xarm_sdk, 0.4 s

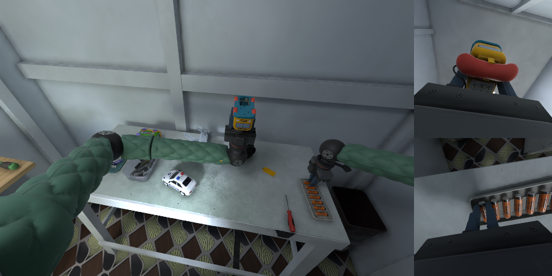R 702 -399 21, 0 0 -100, -100 -6 0, 14. L 651 -28 397, 0 0 100, -1 100 0, 57. Base. Head 9 39. Camera 148 10 689, 76 13 -64, 16 -99 0
right.set_servo_cartesian([702.2, -399.1, 21.0, 180.0, -0.1, -86.6])
right.set_gripper_position(106)
left.set_servo_cartesian([650.7, -28.2, 397.4, 0.1, -0.2, 0.3])
left.set_gripper_position(443)
base.move(0.0, 0.0, 0.0)
head.move(9.4, 39.0)

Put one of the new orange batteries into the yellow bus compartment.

right.set_servo_cartesian([702.2, -398.2, 34.9, 179.9, -0.1, -87.1])
right.set_gripper_position(86)
left.set_servo_cartesian([651.0, -28.5, 397.6, 0.0, -0.2, 0.3])
left.set_gripper_position(366)
